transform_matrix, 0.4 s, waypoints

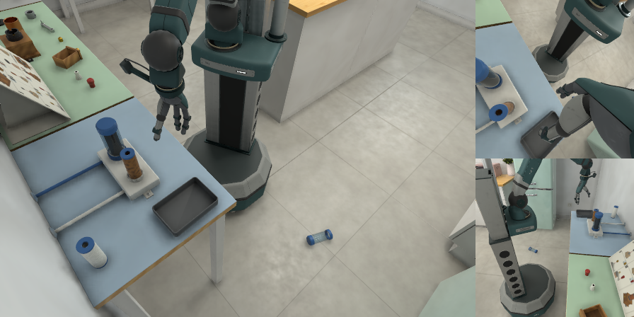R 574 32 1005, 51 -14 -85, -83 16 -53, 86, tips 15 13 125, 22 114 121, 4 115 124. Base. Camera 1016 343 1566, -60 -15 -78, -32 95 6
matrix: -0.212 -0.835 0.509 0.574 -0.977 0.164 -0.137 0.032 0.031 -0.526 -0.850 1.005; gripper: 0.086; thumb: 0.015 0.013 0.125; index: 0.022 0.114 0.121; middle: 0.004 0.115 0.124
base: 0.000 0.000 0.000

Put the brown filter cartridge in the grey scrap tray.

matrix: -0.727 -0.421 0.543 0.583 -0.672 0.600 -0.434 0.014 -0.143 -0.680 -0.719 0.995; gripper: 0.074; thumb: 0.015 0.010 0.125; index: 0.021 0.094 0.126; middle: 0.004 0.095 0.125
